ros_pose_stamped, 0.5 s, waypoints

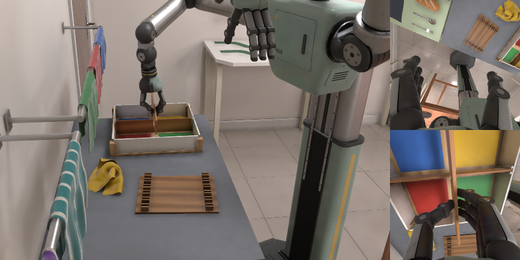R 429 -429 134, -11 1 -99, -94 31 11, 0, tips 0 -8 143, 23 9 146, 0 9 146, -23 9 146. L 444 195 552, 0 0 -100, 0 -100 0, 126, tips 0 76 145, 23 -74 147, 0 -74 147, -23 -74 147. Base. Camera 993 1001 800, -42 -79 -44, -89 45 3
right_pose: {position: {x: 0.4289, y: -0.4292, z: 0.1340}, orientation: {x: 0.586, y: -0.808, z: -0.038, w: 0.040}}
right_gripper: {position: 0.0000}
right_thumb: {thumb_x: 0.0000, thumb_y: -0.0084, thumb_z: 0.1426}
right_index: {index_x: 0.0230, index_y: 0.0090, index_z: 0.1463}
right_middle: {middle_x: 0.0000, middle_y: 0.0088, middle_z: 0.1457}
right_ring: {ring_x: -0.0230, ring_y: 0.0086, ring_z: 0.1458}
left_pose: {position: {x: 0.4442, y: 0.1951, z: 0.5516}, orientation: {x: -1.000, y: 0.000, z: 0.001, w: 0.001}}
left_gripper: {position: 0.1261}
left_thumb: {thumb_x: 0.0000, thumb_y: 0.0757, thumb_z: 0.1449}
left_index: {index_x: 0.0230, index_y: -0.0740, index_z: 0.1466}
left_middle: {middle_x: 0.0000, middle_y: -0.0740, middle_z: 0.1466}
left_ring: {ring_x: -0.0230, ring_y: -0.0740, ring_z: 0.1466}
base: {forward: 0.0000, left: 0.0000, turn_left: 0.000}

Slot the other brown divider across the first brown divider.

right_pose: {position: {x: 0.4286, y: -0.4292, z: 0.1293}, orientation: {x: 0.588, y: -0.805, z: -0.042, w: 0.058}}
right_thumb: {thumb_x: 0.0000, thumb_y: 0.0148, thumb_z: 0.1295}
right_index: {index_x: 0.0230, index_y: -0.0077, index_z: 0.1374}
right_middle: {middle_x: 0.0000, middle_y: -0.0091, middle_z: 0.1367}
right_ring: {ring_x: -0.0230, ring_y: -0.0074, ring_z: 0.1383}
left_pose: {position: {x: 0.4442, y: 0.1950, z: 0.5516}, orientation: {x: -1.000, y: 0.000, z: 0.001, w: 0.000}}
